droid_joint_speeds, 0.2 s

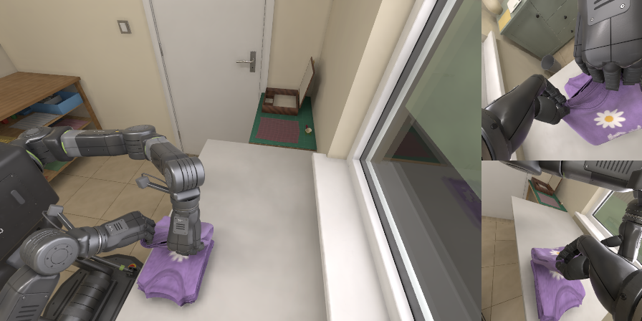R joints 76 28 -58 116 -115 69 -147, 443 44 193, 1 28 -96, 63 74 22, 0, tips 18 47 122, 21 61 127, 3 56 126, -13 49 122, -27 51 109. L joints 99 11 -73 56 96 -91 -44, 579 37 197, 1 30 -96, 0 96 30, 0, tips 16 -33 124, 21 -48 125, 4 -47 125, -13 -47 122, -28 -49 109. Torso joints 220. Base. Camera 763 -232 749, -11 74 -66, 99 16 1

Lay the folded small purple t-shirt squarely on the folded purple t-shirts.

[-0.15, 0.14, 0.03, 0.08, -0.04, -0.14, -0.01, 1.00, 0.000, 0.000, 0.000, 0.000, 0.000, 0.000, 0.000, 0.000, 0.000, 0.000, 0.000, 0.000, 0.000, 0.000, 0.000, 0.00, -0.15, -0.08, -0.11, -0.09, -0.01, 0.03, 1.00, 0.000, 0.000, 0.000, 0.000, 0.000, 0.000, 0.000, 0.000, 0.000, 0.000, 0.000, 0.000, 0.000, 0.000, 0.000, 0.000, 0.000, 0.000, 0.00]
